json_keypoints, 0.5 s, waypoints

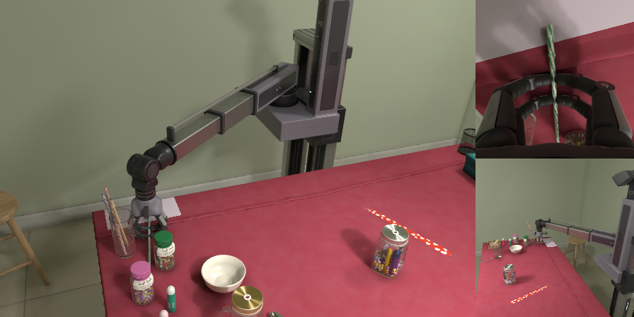R 769 581 748, 0 0 -100, -98 21 0, 2, tips 18 -11 130, 18 7 130, -18 8 130, -18 -9 131. Camera 901 1667 1648, -31 -81 -50, -94 35 3
{"arm": {"points": [768.4, 580.6, 868.2, 779.6, 578.9, 748.3, 757.8, 583.5, 748.2], "thumb": [18.5, -10.7, 130.1], "index": [18.4, 7.5, 129.7], "middle": [-18.4, 8.2, 129.8], "ring": [-18.4, -9.2, 130.6]}}

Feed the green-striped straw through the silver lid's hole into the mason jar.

{"arm": {"points": [768.5, 580.7, 884.5, 778.7, 579.2, 764.5, 758.9, 583.4, 764.5], "thumb": [18.5, -7.3, 128.1], "index": [18.4, 2.5, 126.7], "middle": [-18.4, 2.7, 127.1], "ring": [-18.4, -1.8, 126.8]}}
